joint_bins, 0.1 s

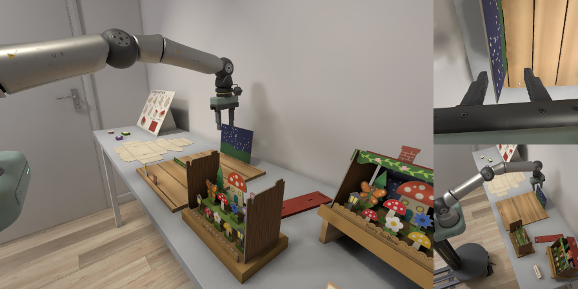R joints -11 69 -28 37 27 75 85, 773 41 137, 5 0 -100, -100 0 -5, 54. Torso joints 554. Base. Camera 251 -586 315, 58 76 -30, 80 -61 -1

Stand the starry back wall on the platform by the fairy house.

128 130 128 128 128 126 128 125 128 128 128 128
